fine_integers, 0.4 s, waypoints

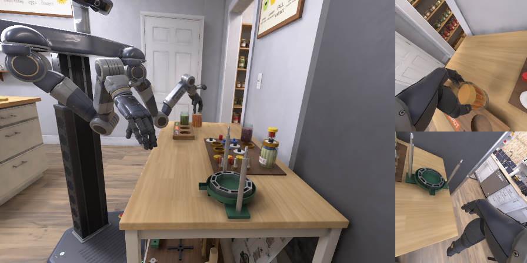R 475 -77 209, 0 0 -100, 100 0 0, 96, tips 15 -12 123, 21 106 124, 4 106 125, -13 107 122, -28 104 102. L 211 626 179, 1 0 -100, 13 -99 0, 55, tips 16 -12 124, 25 -81 125, 7 -82 125, -10 -43 56, -22 -42 51. Base. Camera 927 -436 406, -53 80 -28, 82 56 5
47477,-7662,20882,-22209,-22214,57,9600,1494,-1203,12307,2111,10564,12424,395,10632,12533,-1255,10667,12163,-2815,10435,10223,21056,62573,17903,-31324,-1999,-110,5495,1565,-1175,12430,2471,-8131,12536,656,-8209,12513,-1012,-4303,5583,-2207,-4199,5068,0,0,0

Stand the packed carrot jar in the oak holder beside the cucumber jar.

47493,-7689,20877,-22206,-22209,52,9600,1492,-1200,12307,2112,10562,12425,393,10631,12533,-1256,10666,12164,-2816,10434,10224,12850,63432,16779,-31058,-4643,-26,4003,1872,-4781,11523,2188,-6366,12249,606,-6419,12026,-1042,-4242,5608,-2170,-4200,5059,-7,-8,-1
